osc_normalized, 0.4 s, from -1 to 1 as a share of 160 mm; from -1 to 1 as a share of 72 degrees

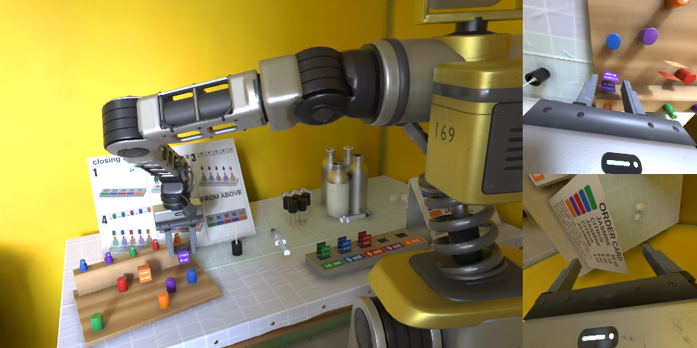R 467 -290 981, 36 7 -93, 91 17 37, 110. L 360 485 815, 0 -1 -100, -21 98 0, 43. Base. Camera -532 367 1293, 94 -9 -31, -11 -99 -4

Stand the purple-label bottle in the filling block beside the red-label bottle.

[0.000, 0.000, 0.000, 0.000, 0.000, 0.000, -1.00, 0.003, -0.002, -0.071, 0.000, 0.000, 0.000, 0.30, 0.000, 0.000, 0.000]
